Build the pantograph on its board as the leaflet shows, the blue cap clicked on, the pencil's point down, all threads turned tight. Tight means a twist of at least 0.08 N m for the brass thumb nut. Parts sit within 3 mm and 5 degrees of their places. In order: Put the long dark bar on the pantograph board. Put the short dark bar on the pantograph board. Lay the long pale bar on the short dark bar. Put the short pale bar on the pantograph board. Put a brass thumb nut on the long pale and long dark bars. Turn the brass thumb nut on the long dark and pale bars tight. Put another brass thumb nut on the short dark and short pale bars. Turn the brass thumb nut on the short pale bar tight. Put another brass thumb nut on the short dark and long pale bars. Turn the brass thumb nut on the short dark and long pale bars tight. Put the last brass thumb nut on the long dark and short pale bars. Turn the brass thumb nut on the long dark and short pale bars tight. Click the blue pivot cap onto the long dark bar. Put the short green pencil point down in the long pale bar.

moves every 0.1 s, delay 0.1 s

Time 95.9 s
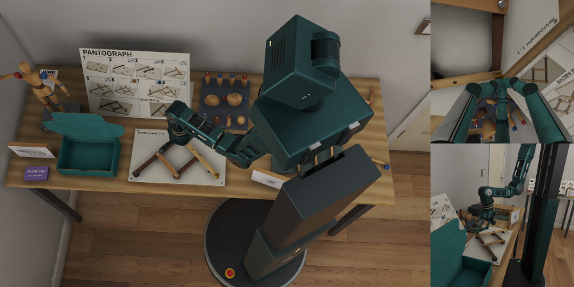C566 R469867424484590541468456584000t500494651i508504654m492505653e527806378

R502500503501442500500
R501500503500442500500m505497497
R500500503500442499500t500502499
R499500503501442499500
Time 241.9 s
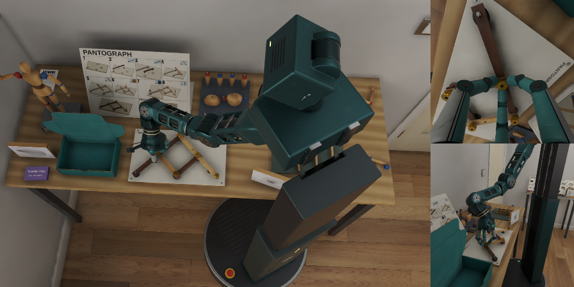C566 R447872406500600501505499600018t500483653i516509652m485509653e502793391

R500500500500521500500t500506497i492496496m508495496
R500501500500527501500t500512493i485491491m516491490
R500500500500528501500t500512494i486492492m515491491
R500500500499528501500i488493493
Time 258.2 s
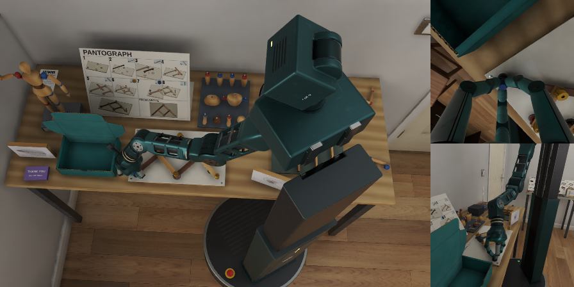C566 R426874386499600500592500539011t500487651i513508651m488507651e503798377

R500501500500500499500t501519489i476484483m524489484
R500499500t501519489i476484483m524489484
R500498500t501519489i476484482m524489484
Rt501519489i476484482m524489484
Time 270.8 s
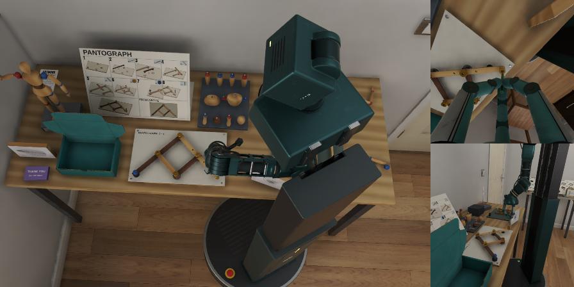C566 R506853382500600500509500400003t500490652i508504652m491505652e573804367

R499504499503500499500i494495496m505495497
R499505500i494495497m505495497
R500505500i494495497m505495497
R500505500i494495496m505495497
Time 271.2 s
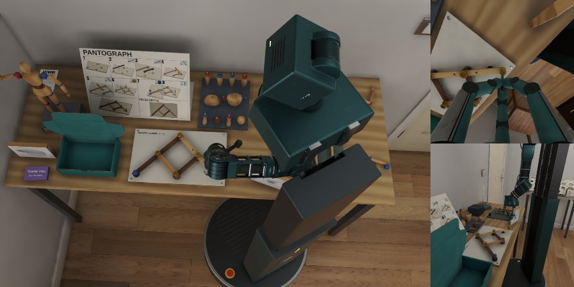C566 R506855382502600504509504400003t500490652i508504652m491505652e572804369

R500505500i494495496m505495497
R500506500i494495496m505495497
R500505500i495495496m505495497
R500505500i495495496m505495497
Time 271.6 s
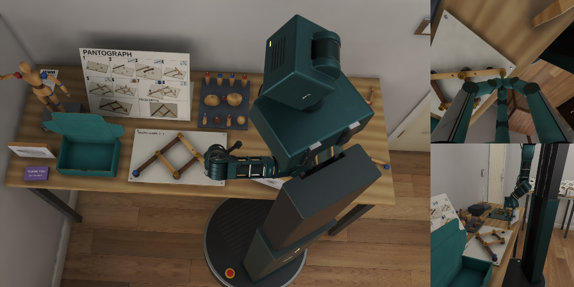C566 R506857382502600504509504400003t500490652i508504652m491505652e572804369

R500505500i495495496m505495497
R500505500i494495497m505495497
R500505500i495495497m505495497
R500505500i494495497m505495497
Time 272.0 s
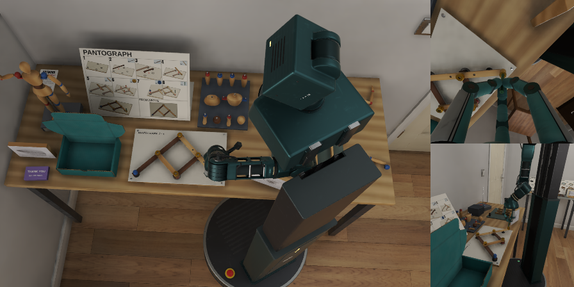C566 R506859382502600504509504400003t500490652i508504652m491505652e572804369

R500505500i494495496m505495497
R500505500i494495496m505495497
R501505501i495495496m505495497
R501505501i495495497m505495497
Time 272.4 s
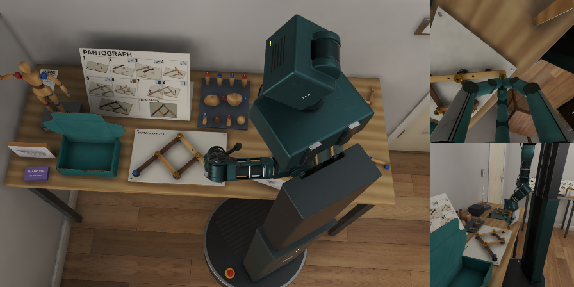C566 R506862382502600504509504400003t500490652i508504652m491505652e572804369

R501505501i495495497m505495497
R501505500i495495497m505495497
R501505500i494495496m505495497
R500505500t500503499i497496498m502496498
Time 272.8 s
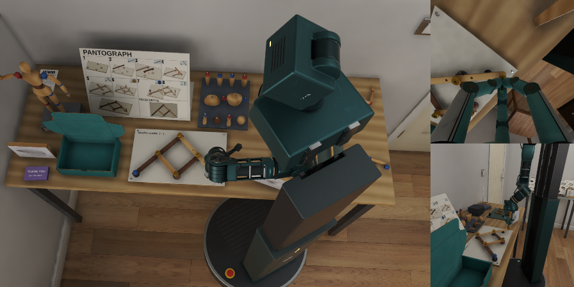C566 R506864382502600504509504400003t500490652i508505652m491505652e573804369

R500505500i497496498m502496498
R500505500i497496498m503496498
Ri497496498m503496498
Ri496496497m503496498
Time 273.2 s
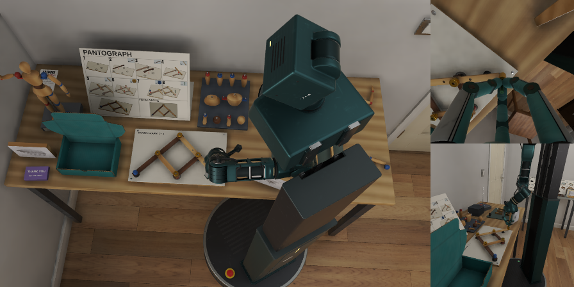C566 R506865382502600504509504400003t500490652i508505652m491505652e573804369

R500501500t500504498i496496497m504496498
Ri495495497m504495497
Rt500505498i495495497m505495497
Rt500503499i496496498m503496498
Rt500501499i499499499m501499499
Rt500499500i501500500m499500500
Rt500499500i501501500m499501500
Rt500498500i502501500m498501500
Rt500497500i502501500m498501500
Rt500494500i506503500m495503500
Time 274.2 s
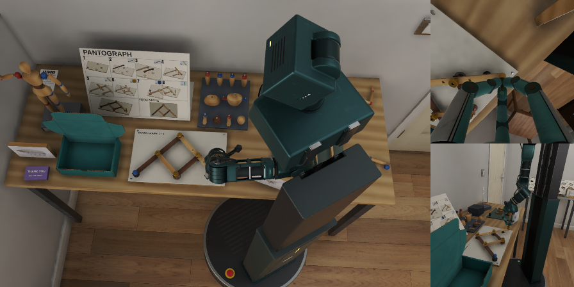C566 R506866382502600504509504400006t500489652i509505652m489506652e573804369

Rt500489500i511506500m490506500
Rt500489500i511506500m491505501
Rm493504501
hold
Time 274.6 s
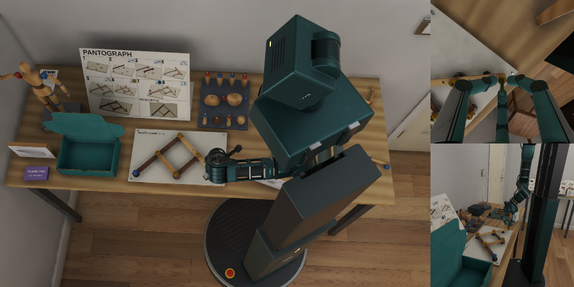C566 R506866382502600504509504400026t500479652i518510652m481511652e573804369

hold
R500499500
R500493500
R499484500
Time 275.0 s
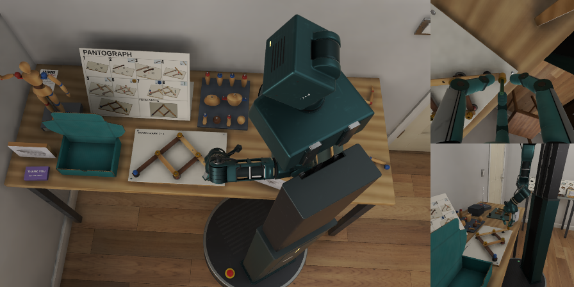C566 R506865382502600504509504400033t500475652i522513652m478513652e573804369

R497475499501500503500
R493470497503499508500
R482470492507499517500
R468472487510499525500
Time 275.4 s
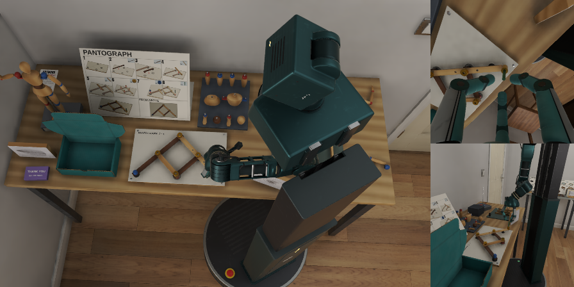C566 R504855381494600507509507401033t500475652i522513652m478513652e574804370

R458473484511499530500
R455474484511500531500
R459476485510500528500
R465479486509499525500
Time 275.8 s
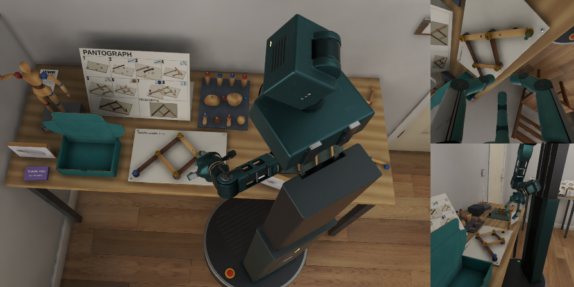C566 R486843375454586522502526403033t500475652i522513652m478513652e570804381

R475483488507499521500
R483487492505499517500
R489490496504499511500
R493492498503500507500
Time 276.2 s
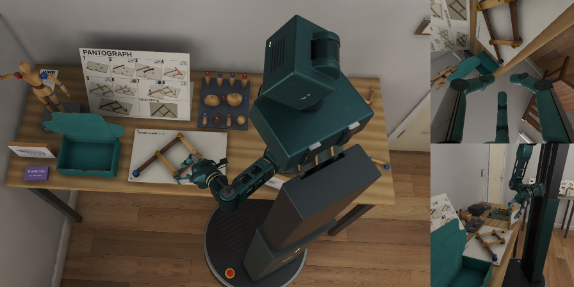C566 R476836371432568528495534406033t500475652i522513652m478513652e563805383

R497495498501500504500
R499499499
hold
hold
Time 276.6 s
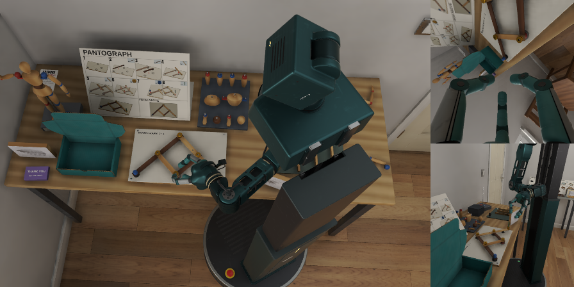C566 R475834371429564529494536407033t500475652i522513652m478513652e562805383

hold
hold
hold
hold
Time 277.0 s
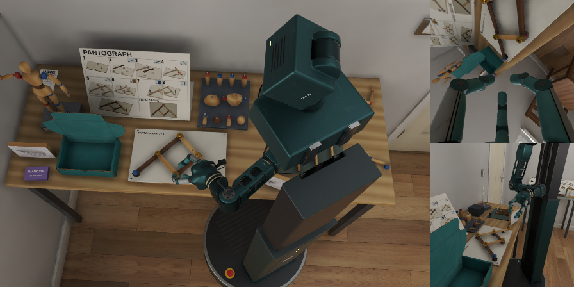C566 R475835371429564529494535407033t500475652i522513652m478513652e562805383

hold
hold
hold
hold
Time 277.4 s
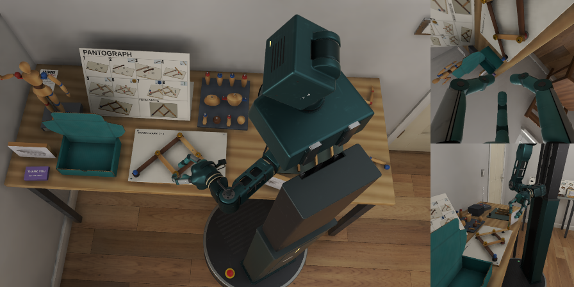C566 R475835371429564529494535407033t500475652i522513652m478513652e562805383

done
